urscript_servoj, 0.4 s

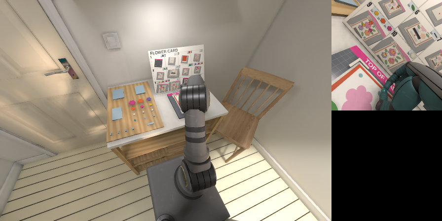R joints 4 33 -28 91 61 35 -69, 573 -181 23, 5 0 -100, 100 1 5, 2, tips 14 26 90, 16 45 91, 5 38 54. Torso joints 431. Base. Head -18 50. Camera 13 135 579, 61 -20 -77, -31 -95 0
servoj([0.0773, 0.5823, -0.4952, 1.5919, 1.0703, 0.6137, -1.2116])
rq_move(248)
set_thumb([0.014, 0.026, 0.090])
set_index([0.016, 0.045, 0.091])
set_middle([0.005, 0.038, 0.054])
set_torso([0.431])
set_base([0.000, 0.000, 0.0000])
set_head([-0.3128, 0.8725])

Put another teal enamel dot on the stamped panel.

servoj([0.0821, 0.5858, -0.4891, 1.5951, 1.0796, 0.6062, -1.2225])
rq_move(255)
set_thumb([0.014, 0.028, 0.089])
set_index([0.017, 0.040, 0.089])
set_base([0.000, 0.000, -0.0001])
set_head([-0.3106, 0.8728])
